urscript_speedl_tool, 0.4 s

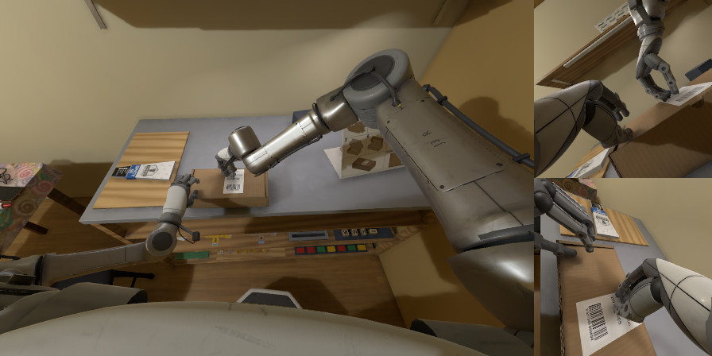R -146 581 458, 4 100 -7, -73 8 68, 11, tips 16 36 134, 25 64 135, 6 63 135, -11 65 131. L -267 574 391, 5 64 77, -4 77 -64, 23, tips 16 -32 134, 25 -72 135, 7 -72 136, -11 -72 131. Base. Head 5 53. Camera 1493, 0 80 60, 100 0 0

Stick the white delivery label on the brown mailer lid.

speedl(in_tool([-0.040, -0.059, -0.094, -0.09, 0.00, 0.04]), a=5) # right
rq_move(188) # right
set_thumb([-0.003, -0.020, 0.000]) # right
set_index([-0.002, 0.014, -0.002]) # right
set_middle([-0.003, 0.006, -0.006]) # right
set_ring([0.000, 0.020, 0.000]) # right
speedl(in_tool([-0.054, -0.042, -0.092, -0.03, 0.03, 0.04]), a=5) # left
rq_move(68) # left
set_thumb([-0.006, 0.049, -0.010]) # left
set_index([0.000, -0.034, 0.000]) # left
set_middle([0.000, -0.034, 0.000]) # left
set_ring([0.000, -0.036, 0.000]) # left
set_base([0.000, 0.000, 0.000])
set_head([0.00, 0.00])
